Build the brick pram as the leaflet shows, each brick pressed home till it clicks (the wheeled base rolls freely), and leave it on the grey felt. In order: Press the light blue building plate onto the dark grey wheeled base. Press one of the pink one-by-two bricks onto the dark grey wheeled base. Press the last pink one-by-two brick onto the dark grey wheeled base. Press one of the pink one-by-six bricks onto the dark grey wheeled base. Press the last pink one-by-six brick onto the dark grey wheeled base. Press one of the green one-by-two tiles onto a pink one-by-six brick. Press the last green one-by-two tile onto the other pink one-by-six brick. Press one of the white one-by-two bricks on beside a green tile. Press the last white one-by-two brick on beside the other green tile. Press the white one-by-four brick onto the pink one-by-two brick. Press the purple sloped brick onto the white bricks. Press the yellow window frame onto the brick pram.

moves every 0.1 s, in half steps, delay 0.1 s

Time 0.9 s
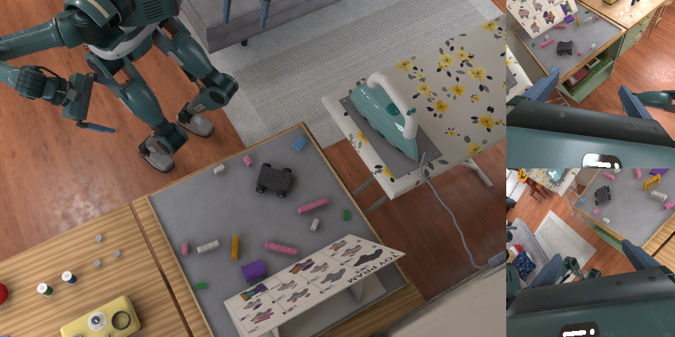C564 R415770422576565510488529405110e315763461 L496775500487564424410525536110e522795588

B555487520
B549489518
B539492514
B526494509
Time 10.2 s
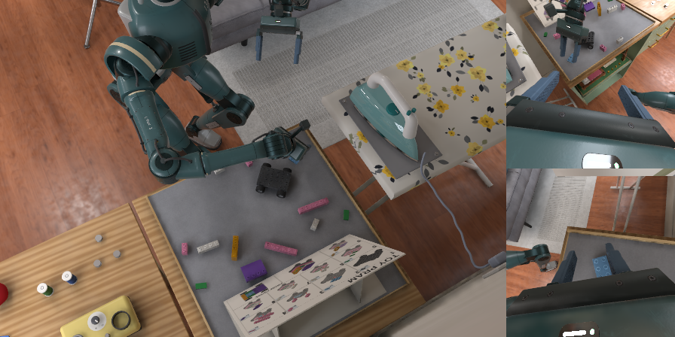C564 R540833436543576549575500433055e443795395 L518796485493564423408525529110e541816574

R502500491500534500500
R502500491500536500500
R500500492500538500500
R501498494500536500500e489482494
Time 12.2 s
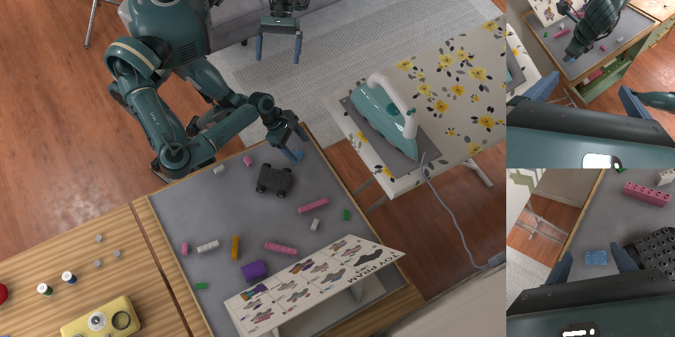C564 R539833428557575468451500413070e449791398 L518796485493564423408525529110e541816573

R497500497500520500500
hold
hold
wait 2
R500518498
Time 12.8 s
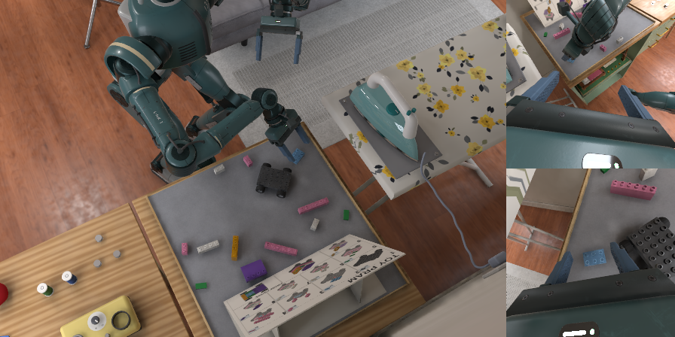C564 R539833427553575461441500420070e453791400 L518796485493564423408525529110e541816573

R499536496498502502500
R498540498
R500530500500502500500
R500518500
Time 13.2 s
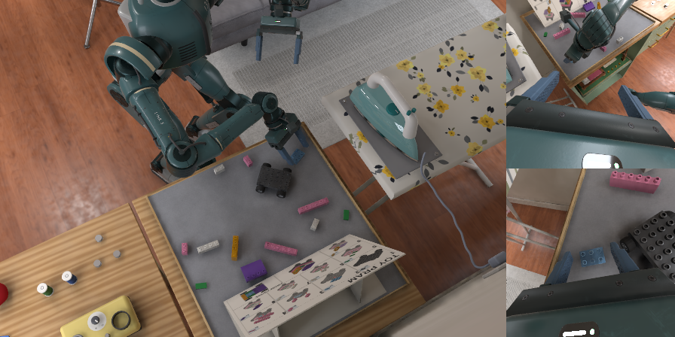C564 R539839427552576460440499420070e453794400 L518796485493564423408524529110e541816573

hold
hold
R498500500500500500460
R500500500500500500460
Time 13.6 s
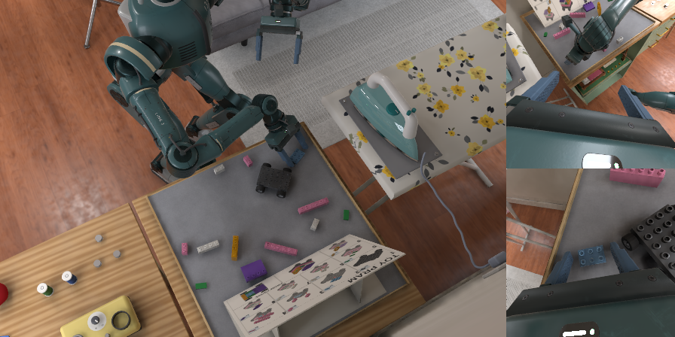C564 R539841427552576460439500420070e453795400 L518796485493564423408525529110e541816574

R500500500500500500460
R500500500500500500460
R500500500500500500460
R500500500500500500490
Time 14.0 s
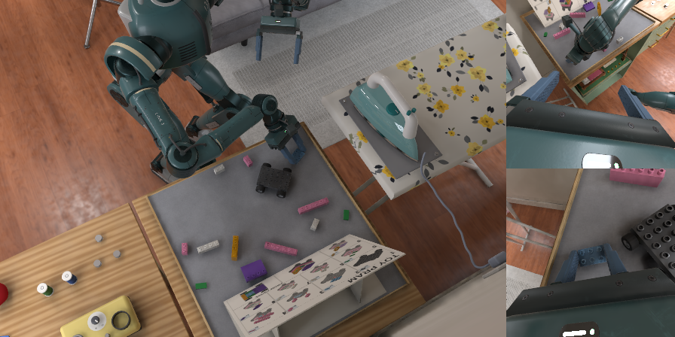C564 R539841427552576460439500420047e453795400 L518796485493564423408525529110e541816574

R500500500500500500490
R500500500500500500490
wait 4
R500468498500502500500e502478498
R497440495500506500500
R489436486500518500500
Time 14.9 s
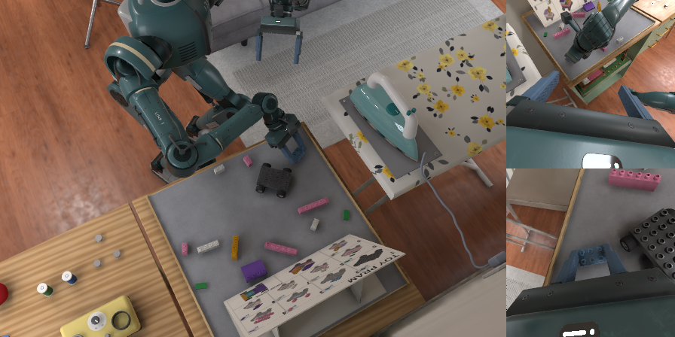C564 R539837426552575459439500421047e453794400 L518796485493564423408524529110e541816574

R483452477500528500500
R482468473500534500500
R480482472500536500500
R480488472500538500500
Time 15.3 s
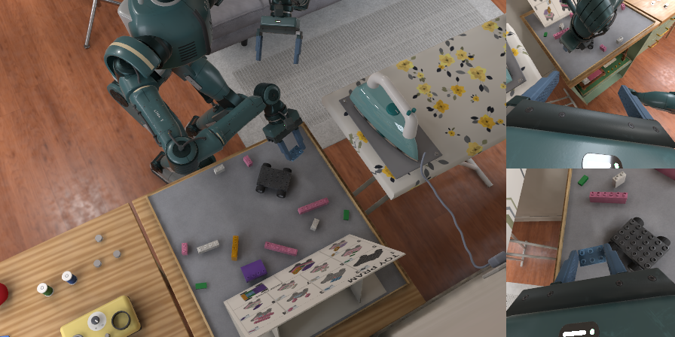C564 R535828422542576450424500435047e454789400 L518796485493564423408525529110e541816574

R480492472500538500500
R480496474500536500500
R478500472498536500500e509488506
R478500472498536500500e507474503
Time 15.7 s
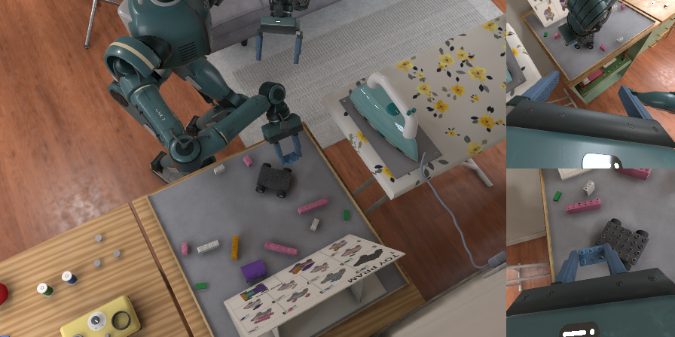C564 R530826416527576441409500459047e456789402 L518796485493564423408525529110e541816574

R478500474500536500500e509470504
R478502476502536502500e505472505
R478500476500536500500e508474507 Le500498502
R478502476500536500500e508478507
